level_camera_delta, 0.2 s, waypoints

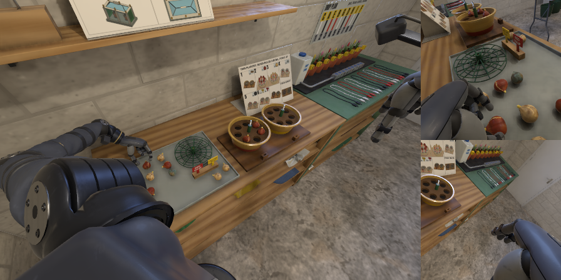R 363 235 269, 0 100 0, 68 0 73, 96, tips 15 -12 123, 21 106 124, 4 106 125, -13 107 122, -28 104 102. L -307 637 459, 19 91 -37, -89 0 -46, 23, tips 15 -20 124, 15 -74 126, 6 -44 74, -10 -41 66, -21 -39 60. Base. Head 43 47. Camera 697, 0 73 68, 100 0 0

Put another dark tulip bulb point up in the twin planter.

R500500500 L501521502500500500507t500505500i500495500m500500500r500500499l500500500 B500500500 E499500
